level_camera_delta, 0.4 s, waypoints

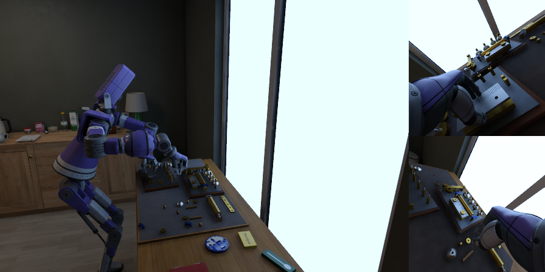R -132 543 1235, 0 100 0, 72 0 70, 0, tips 15 42 124, 17 54 126, 7 44 68, -10 41 60. L -344 650 1519, 8 100 3, -93 9 -35, 41, tips 16 -15 124, 24 -70 125, 7 -72 126, -10 -43 56. Base. Camera 748, 0 27 96, 100 0 0

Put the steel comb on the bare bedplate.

R500499500t500503498i500497499m500500501r500500500 L500506500500500500482t500484498i499506499m499510497r500500501 B500500500
